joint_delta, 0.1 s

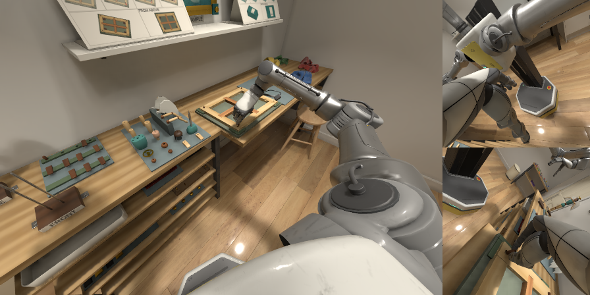R joints 43 69 -28 93 113 -83 -89, 627 -377 67, 32 10 -94, -35 93 -2, 0, tips 17 38 134, 18 59 136, 7 48 68, -11 46 61. L joints 15 92 19 131 152 -105 -72, 306 361 218, 0 0 -100, 71 71 0, 104, tips 9 10 133, 25 -112 135, 6 -113 135, -11 -113 131. Torso joints 582. Base. Head -26 46. Camera 126 -35 502, 62 -31 -72, -44 -90 0

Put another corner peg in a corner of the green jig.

R489498510494512507487500t501510497i502488496m500500500r500499500 B500500500
